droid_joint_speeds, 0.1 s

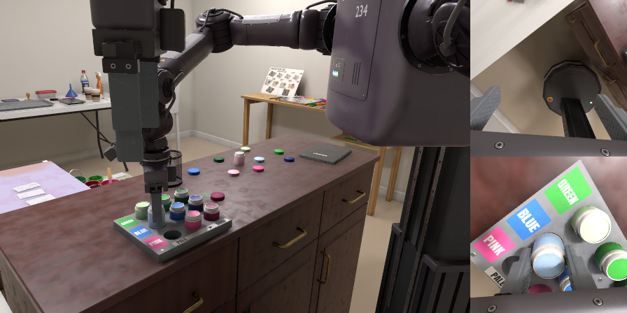R joints 90 27 -114 90 -66 0 143, 490 -121 55, 0 0 -100, 17 -98 0, 37. L joints -31 139 44 110 -76 38 146, 451 245 341, 0 0 -100, 0 -100 0, 110. Torso joints 842. Base. Camera 392 587 429, -10 -94 -32, -99 10 3

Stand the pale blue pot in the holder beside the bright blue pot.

[-0.09, -0.04, -0.02, -0.10, 0.06, -0.03, -0.06, 1.00, 0.00, 0.00, 0.00, -0.01, 0.00, 0.00, 0.00, 0.00, 0.000, 0.000, 0.000, 0.00]
